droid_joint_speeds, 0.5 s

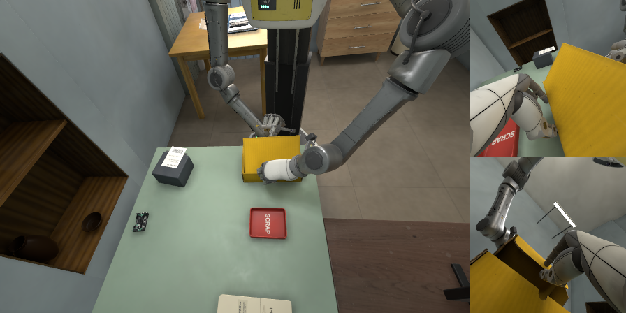R joints 19 7 -78 55 -112 -98 133, 469 51 114, 100 6 6, -6 -2 100, 2, tips 16 38 135, 17 65 137, 7 48 68, -11 46 60. L joints 76 39 -127 78 20 25 70, 598 85 60, -22 -16 -96, -31 95 -8, 32, tips 13 -18 134, 17 -84 135, 7 -47 80, -11 -44 71. Torso joints 849. Base. Camera 988 181 715, -53 -31 -79, -33 93 -14

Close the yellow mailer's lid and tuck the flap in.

[-0.12, 0.19, 0.04, 0.63, 0.42, 0.57, -0.55, 0.95, -0.002, -0.014, 0.000, -0.001, 0.013, -0.002, 0.000, -0.002, 0.020, 0.000, -0.001, 0.014, 0.00, 0.00, 0.00, 0.00, 0.00, 0.00, 0.00, 0.72, 0.000, -0.002, 0.002, 0.000, 0.002, 0.002, 0.000, 0.000, 0.000, 0.000, 0.000, 0.000, 0.000, 0.000, 0.000, 0.000]
